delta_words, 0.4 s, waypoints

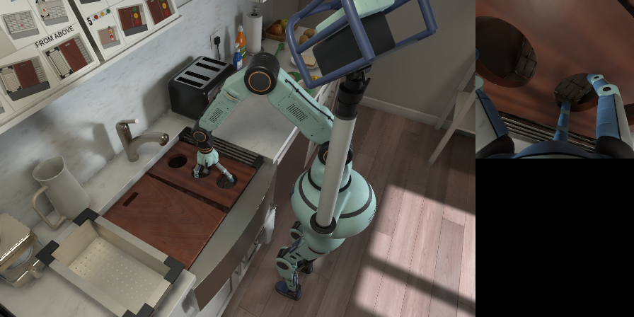R -131 1053 897, 5 100 -3, -86 6 50, 141, tips 0 -109 127, 38 50 151, -39 51 150. Base. Camera 1299, -1 73 69, 100 1 0

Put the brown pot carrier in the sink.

R left 8 down 2 away 5 tipaway 1 tipleft 1 open 1t500499499i586509439m415507438 B500500500
